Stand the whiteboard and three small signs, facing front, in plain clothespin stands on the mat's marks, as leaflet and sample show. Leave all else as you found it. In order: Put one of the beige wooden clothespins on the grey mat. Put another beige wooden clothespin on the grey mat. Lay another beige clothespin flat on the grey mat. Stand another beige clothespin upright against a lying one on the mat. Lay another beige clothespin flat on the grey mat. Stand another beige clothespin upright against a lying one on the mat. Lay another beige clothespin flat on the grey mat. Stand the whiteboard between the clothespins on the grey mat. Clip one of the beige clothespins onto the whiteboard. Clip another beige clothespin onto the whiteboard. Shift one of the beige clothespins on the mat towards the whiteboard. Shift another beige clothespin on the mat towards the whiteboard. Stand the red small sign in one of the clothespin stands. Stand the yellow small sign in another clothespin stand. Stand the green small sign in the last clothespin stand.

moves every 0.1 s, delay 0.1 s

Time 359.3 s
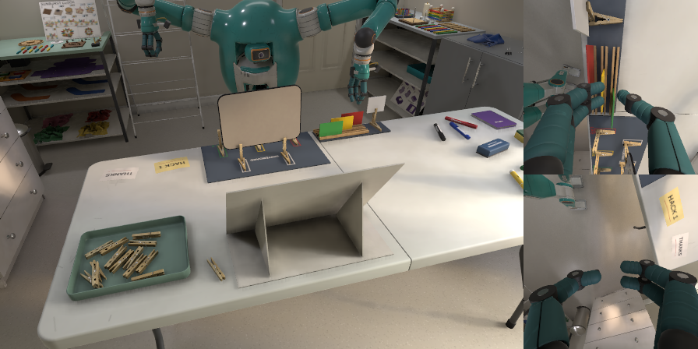C535 R394593598500600500485500401024t500479629i512520631m488520631e357552661 L593640580500600500523500403018t500518646i512483647m488483647e628556641

L504529527
L504525524
L503520516
L501514507
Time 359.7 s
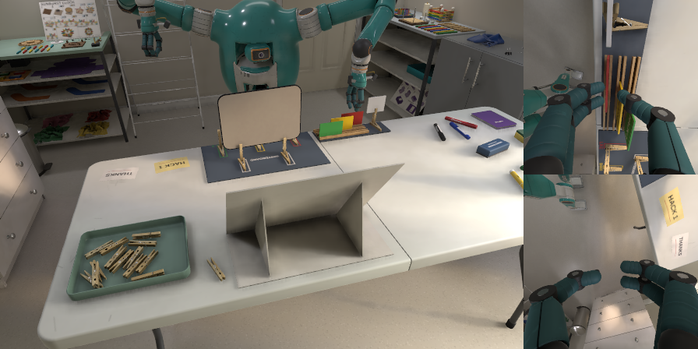C535 R394593598500600500485500401024t500479629i512520631m488520631e357552661 L594651590500600500523500403018t500518646i512483647m488483647e628556646

L500507502
L500502501
hold
L500500500
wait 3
L499504499
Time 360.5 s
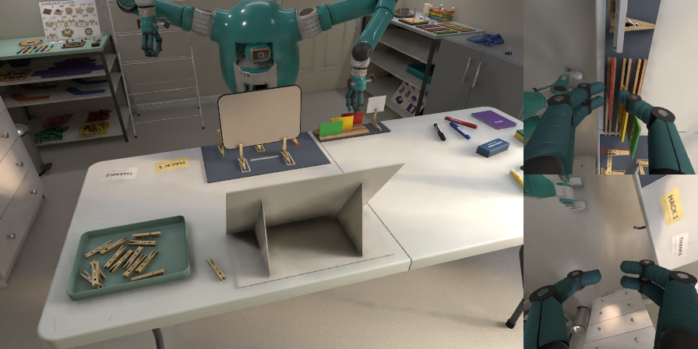C535 R394593598500600500485500401024t500479629i512520631m488520631e357552661 L594653591500600500523500403018t500518646i512483647m488483647e628556645

L499509498
L499518498
L500524499500500499500
L500522500
